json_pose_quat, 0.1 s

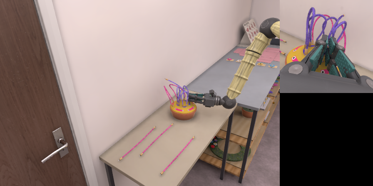R 799 -274 128, 95 32 3, 32 -95 0, 5. Base. Camera 282 864 847, 56 -68 -48, -79 -61 -8
{"arm": {"position": [0.799, -0.274, 0.128], "rotation": [0.113, -0.688, -0.113, -0.708], "gripper": 0.005}, "base": [0.000, 0.000, 0.000]}

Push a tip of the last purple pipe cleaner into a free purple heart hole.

{"arm": {"position": [0.797, -0.274, 0.127], "rotation": [0.112, -0.690, -0.113, -0.706], "gripper": 0.000}}
